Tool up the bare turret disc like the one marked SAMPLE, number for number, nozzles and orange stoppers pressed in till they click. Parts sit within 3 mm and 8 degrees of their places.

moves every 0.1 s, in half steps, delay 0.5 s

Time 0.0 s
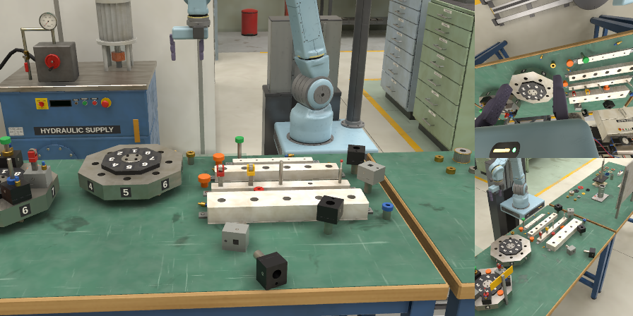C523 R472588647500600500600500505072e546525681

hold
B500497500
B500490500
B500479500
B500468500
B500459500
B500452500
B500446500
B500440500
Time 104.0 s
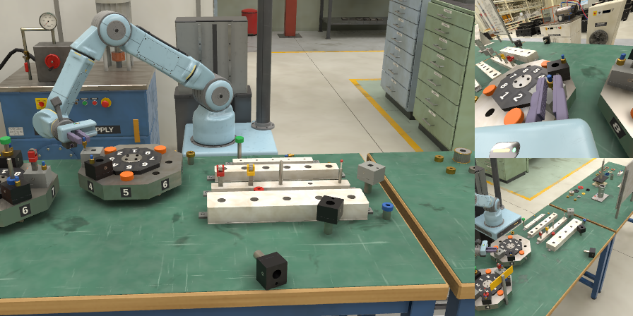C523 R397628579565500424424498435011e407565648

R500504498500500498500
R500506498500500496500
R500506498
R500506500
R500508500
R500510500
hold
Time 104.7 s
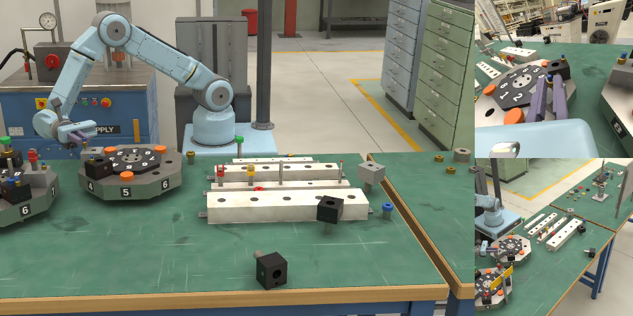C523 R397628579565500424424499435011e407565648

hold
hold
R500506500
R500508500
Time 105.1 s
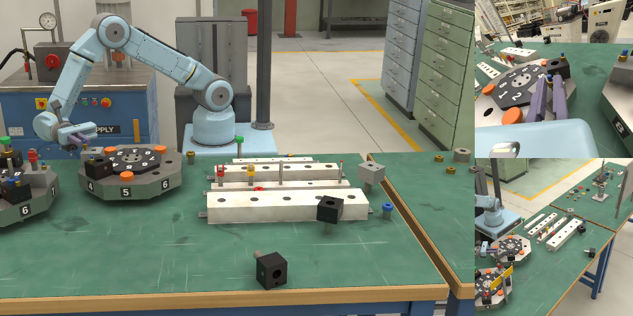C523 R397630579565499424424499435011e406566647

hold
hold
hold
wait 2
R500508500
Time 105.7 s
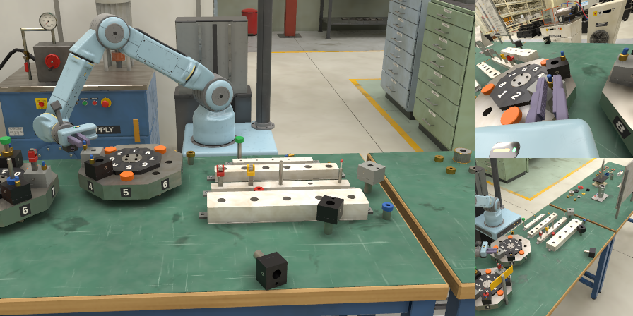C523 R397630579565498424424499435011e406567647

R500514500
R500516500
R500518500
R500514500
R500516500
R500520500
R502520498
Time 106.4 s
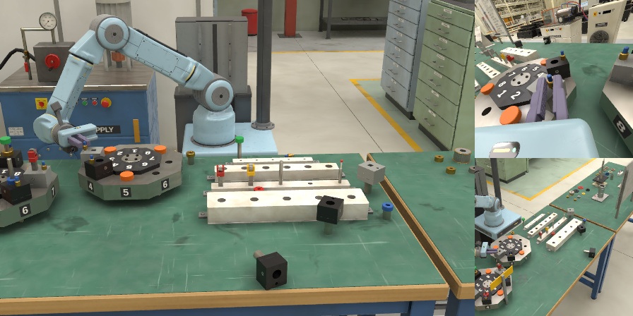C523 R397631579565498424424499435011e406567647

R500498500502500500500
hold
hold
hold
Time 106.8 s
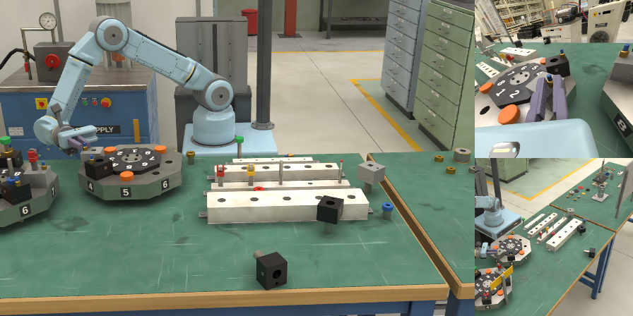C523 R396632579565497424424499435011e405569647

hold
hold
R500496500500500500500
R500494500
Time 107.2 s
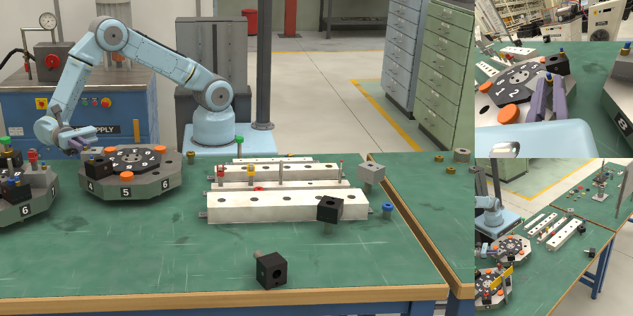C523 R397632579565499424424500435011e405568647

hold
R500496500
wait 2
R500500500
R500504500500500500510
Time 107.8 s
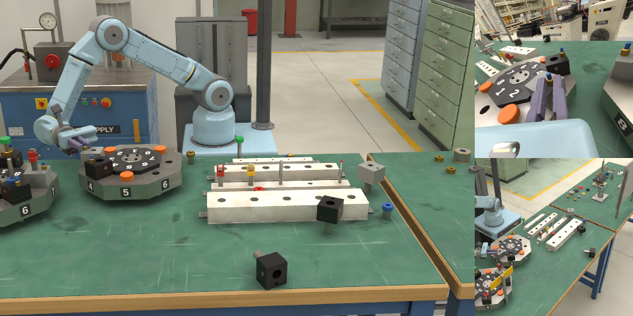C523 R397632579565499424424500435011e405568647

hold
hold
hold
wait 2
R500502500
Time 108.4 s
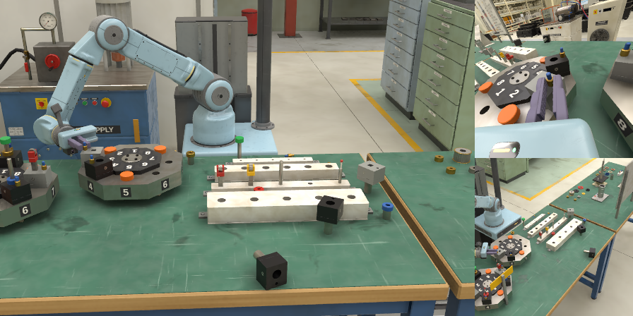C523 R397632579565499424424500435018e405568647

R496498498
R496480498
R502460498
R519440492500498502500
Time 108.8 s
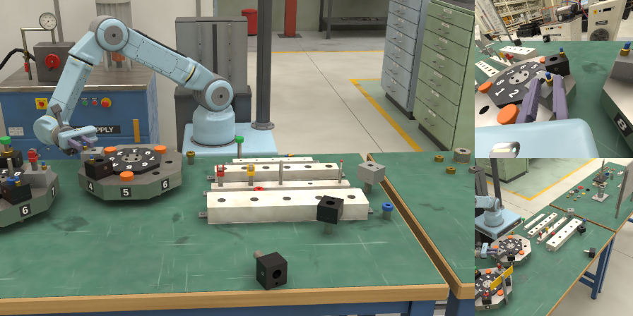C523 R397632579565499424424500435021e405568647

R538432482503498506540
R570448469507496511500
R595470460510496515500
R607492453512494515500
R609506453512494515500
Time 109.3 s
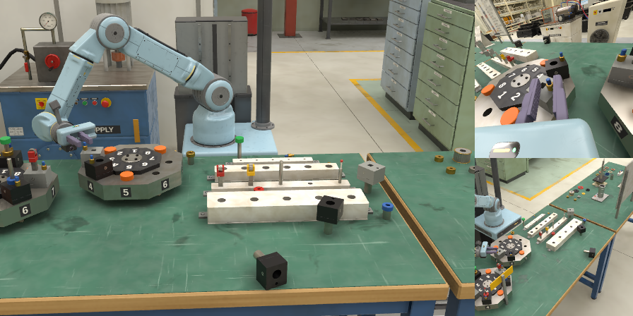C523 R397626578565499424424500435021e409563647

R608516451512494517500
R610518451512492517500
R607516455512492515500
R605516455512494515500
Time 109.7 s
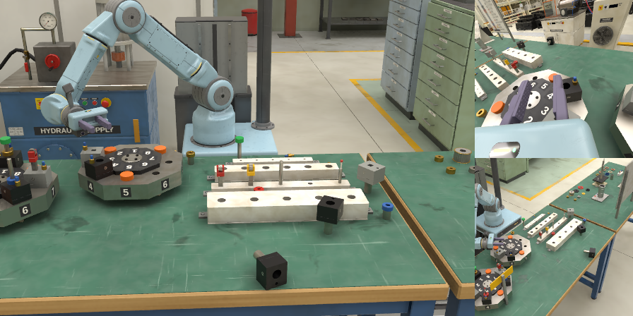C523 R410617572567508426426497433044e421553644

R609516453512494517500
R605516453512492517500
R607516453512492515500
R609514453512492515500
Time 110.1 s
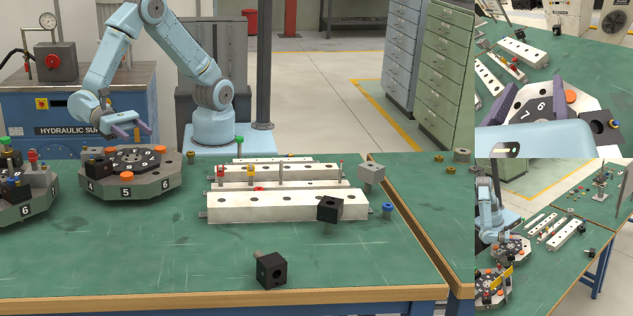C523 R435620561569523431430495429061e437547637

R605514455512492515500
R607516453512492517500
R607516453512492517500
R605514455512492515500
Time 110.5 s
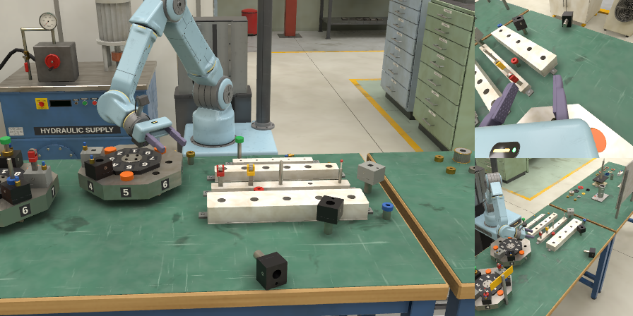C523 R461624549569540439436493424061e456544629

R607516453512492515500
R607516453512492515500
R605514455512492515500
R607514455512492515500
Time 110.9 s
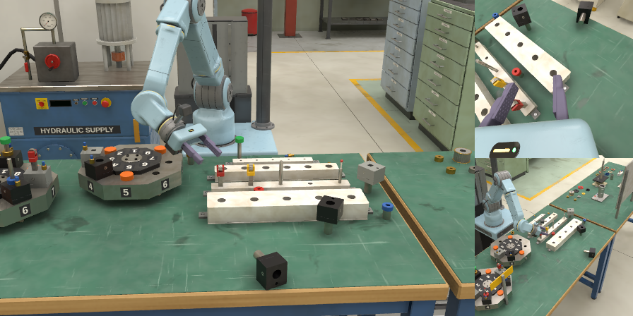C523 R482627540567552446441493420061e466544625

R605516455510492515500
R605516453510492515500
R597514456511492513500
R586512465511494511500
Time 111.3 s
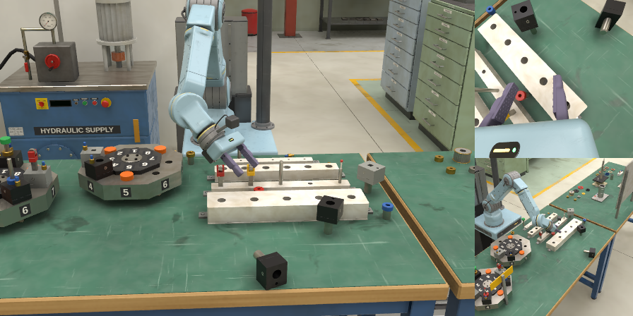C523 R506630529563564456447494415061e481549618

R565510473507494509500
R546510481503496506500
R528508487504498504500
R519506492
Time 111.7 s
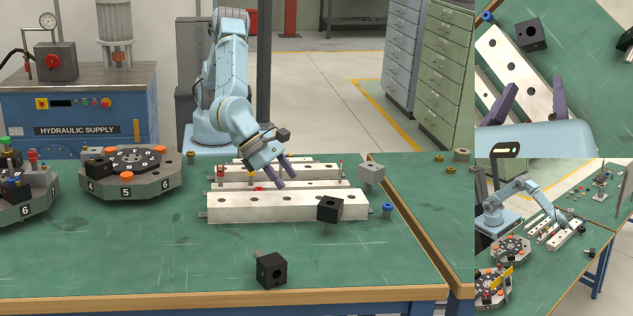C523 R530634519557575466453496412061e498559610

R509504495
R502502498
hold
hold
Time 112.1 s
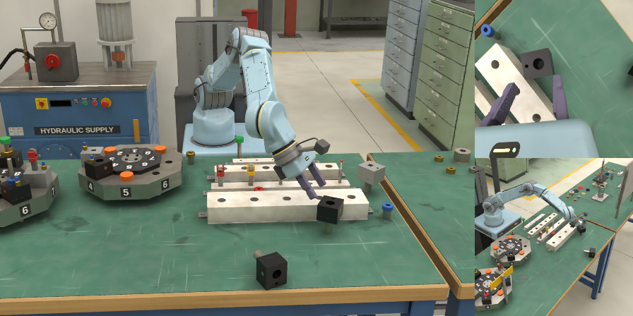C523 R545636513553581474457499409061e509573604

hold
R513520493
R526538487502500502500
R526538487
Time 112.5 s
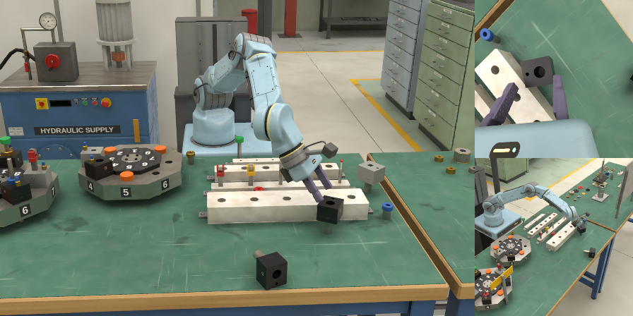C523 R547637512553581475458499409061e510574603

R515524491
R508514499
R508506503
R506500505
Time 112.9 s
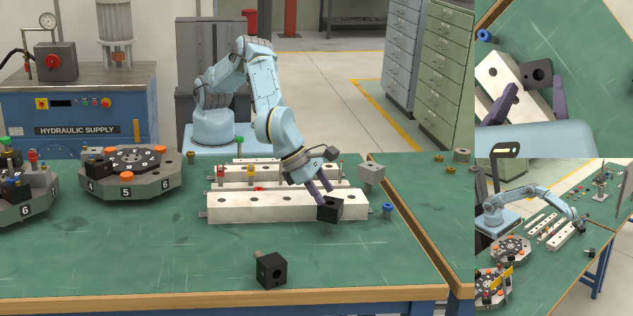C523 R549640511552581475458499409061e510575602

hold
hold
R498500500500500500479
hold
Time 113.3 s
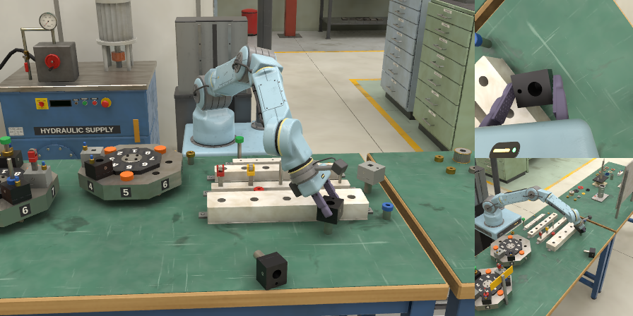C523 R553645510552582475458499409061e513581600

R500500500
hold
hold
hold
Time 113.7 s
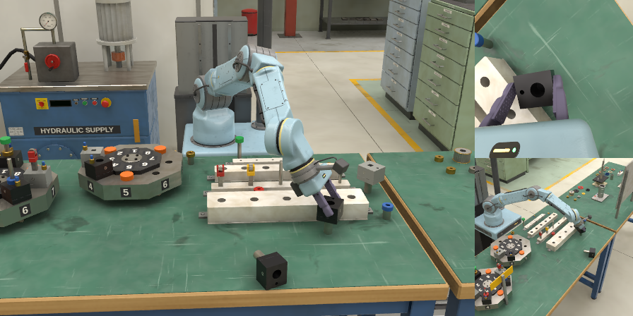C523 R553645510552582475458499409059e513581600

R498482500500502500500
R494464503502504502500
R474444515504512502500
R447434527508522505500
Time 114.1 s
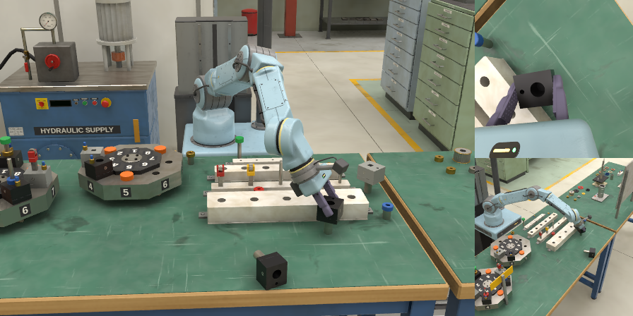C523 R553645510552582475458499409053e513581600

R422438538513534507500
R408452549515544508500
R398470554513548509500
R394478555513550509500
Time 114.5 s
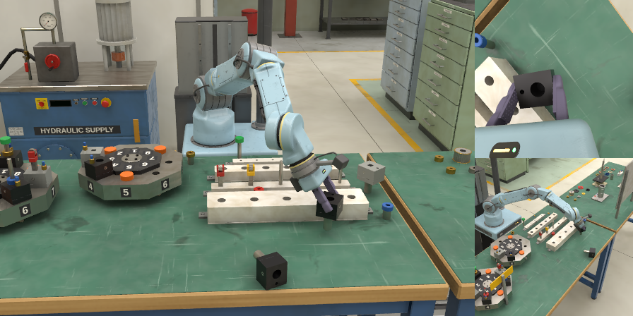C523 R550640511549583474454499411053e513576603

R392484555511552509500
R390484555509554509500
R390484557505554507500
R390484557503554506500
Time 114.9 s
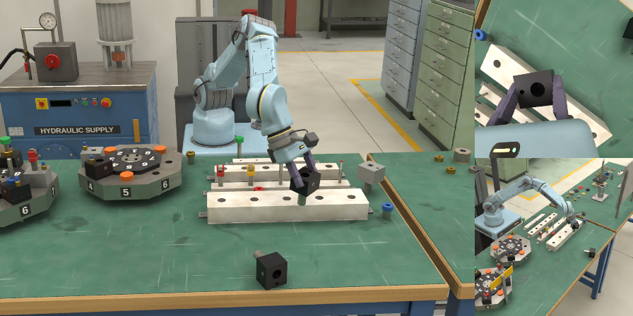C523 R531630521535589469429503429053e512560615

R392484557501554506500
R394484555499554506500
R392484555497554506500e515486530
R392482555493554507500e515490526
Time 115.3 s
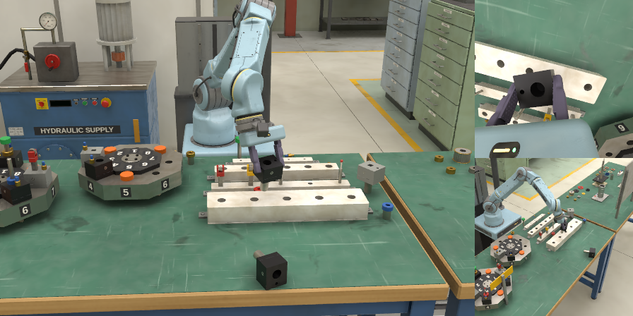C523 R511628531517592465410501457053e513552623

R394484555491552507500
R394484557489552505500
R390482557485552505500
R394482555483550504500
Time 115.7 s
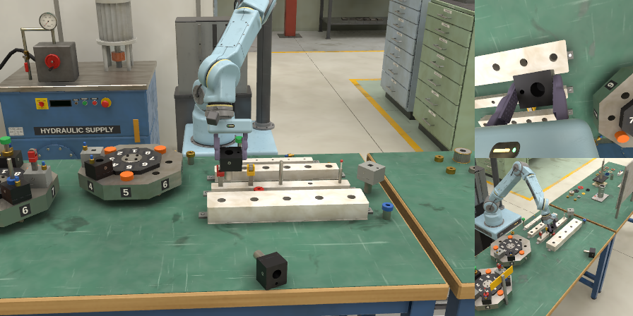C523 R484625544495592461400495502053e515544634

R404486550483544504500
R417490544485538505500
R443504530490526503500
R472518515494514503500
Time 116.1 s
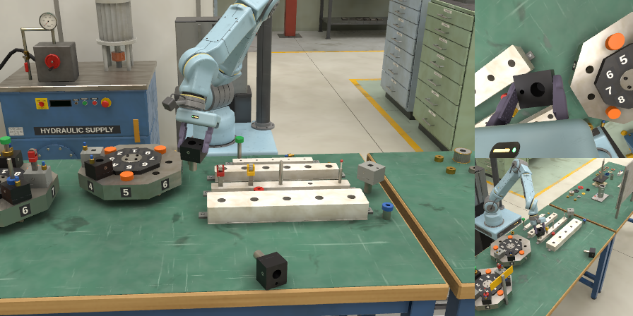C523 R463622555477589460407492536053e516543637

R489522505
R498516502
R498506502
hold
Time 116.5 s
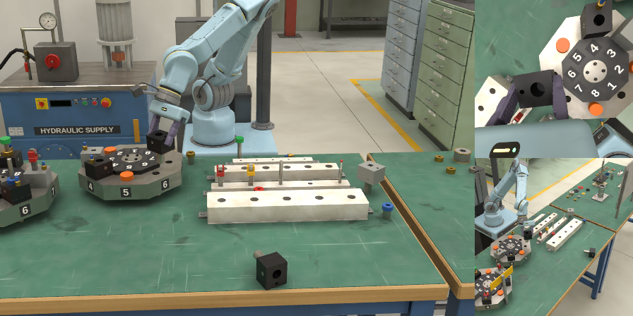C523 R444620565462583460423495564053e516543638

hold
R502494500
R502494500498502498500
hold
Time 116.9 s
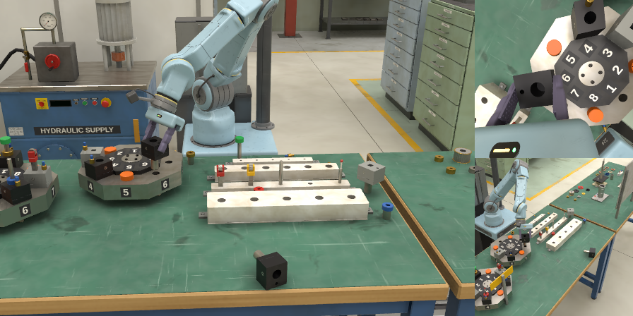C523 R441625566459582460425495566053e515544635

hold
R502498500
R502500498494500497500
R502502498
R500504502
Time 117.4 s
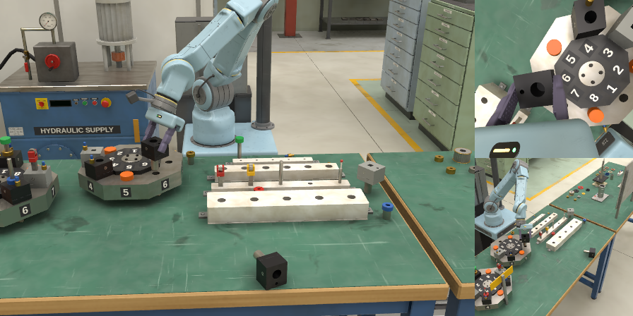C523 R441625566459582460426496567053e515544635

R504508500
R502508502
R502506502
R500506502
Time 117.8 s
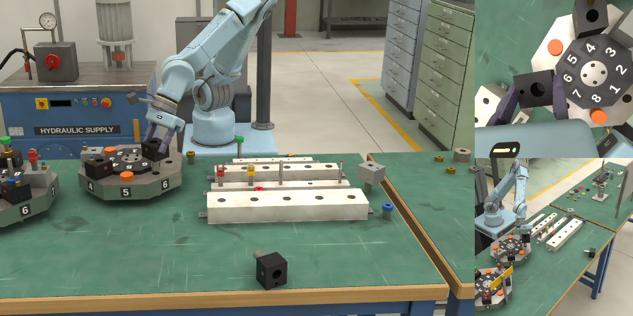C523 R441626566460582459426498567053e513543635

R502506500
R502506500
R502506500
R500506500
